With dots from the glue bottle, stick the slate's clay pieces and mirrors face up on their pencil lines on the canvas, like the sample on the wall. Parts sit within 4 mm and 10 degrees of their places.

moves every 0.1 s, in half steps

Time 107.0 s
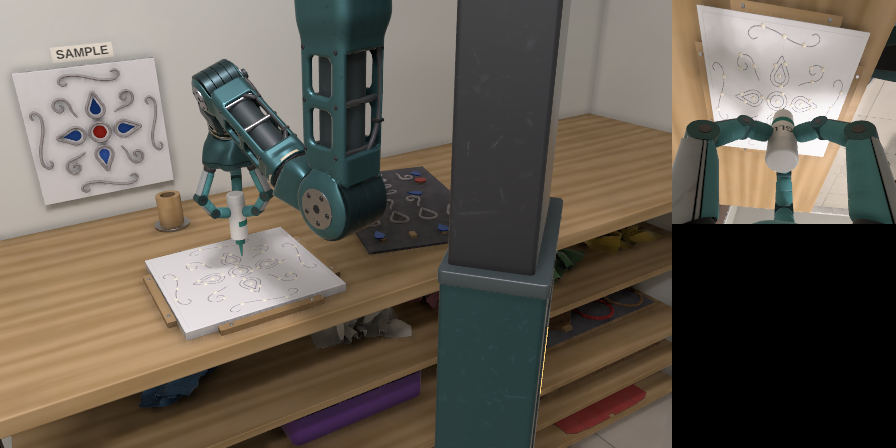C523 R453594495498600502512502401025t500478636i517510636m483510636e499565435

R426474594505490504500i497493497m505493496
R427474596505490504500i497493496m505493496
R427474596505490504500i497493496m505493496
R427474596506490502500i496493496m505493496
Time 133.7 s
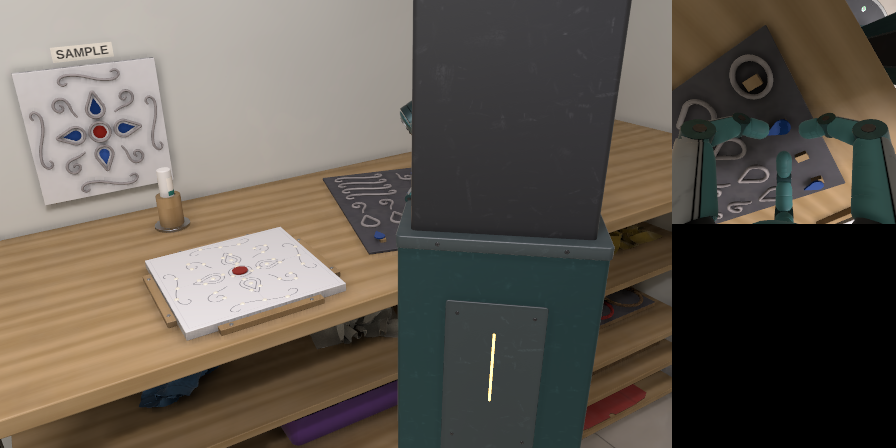C523 R549620535500600500429500430038t500473637i524514637m476514637e560583464

hold
R500500500
hold
R499502502t500503500i498499500m502499500
R501510503t500503499i497498498m503498498
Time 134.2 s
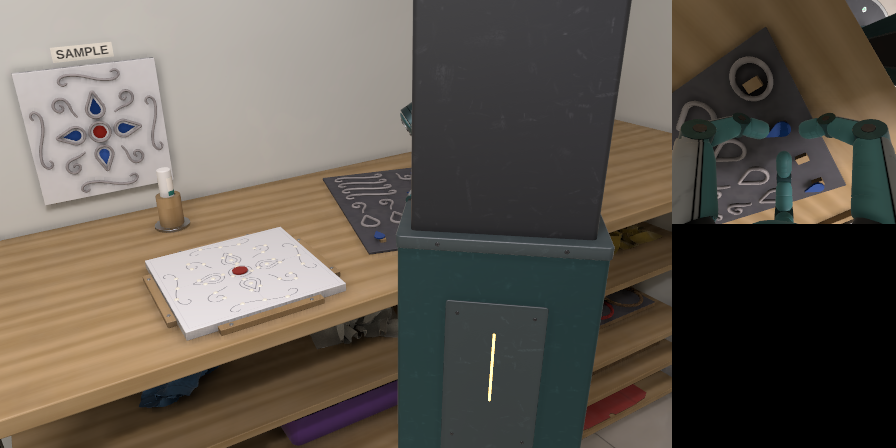C523 R549621535500600500429500430037t500473637i523513637m477514637e560583464

R501520503498498499500t500502500i498499500m502499500
R499520502t500501499i498499499m502499499
R500514500t500503498i496498498m504498498
Rt500500501i500500501m500500501
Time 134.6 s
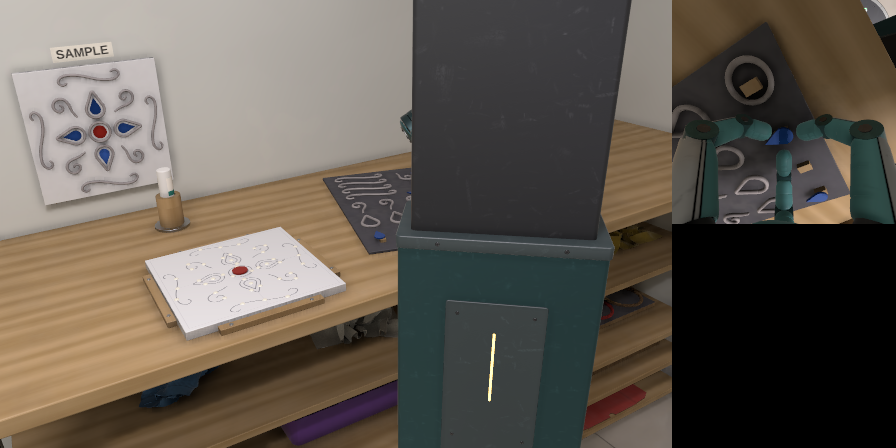C523 R549624535500600499429500429031t500476635i520512635m480512635e561583464

Rt500499501i501501501m499501501
hold
hold
Rt500505500i496498500m504498500
hold
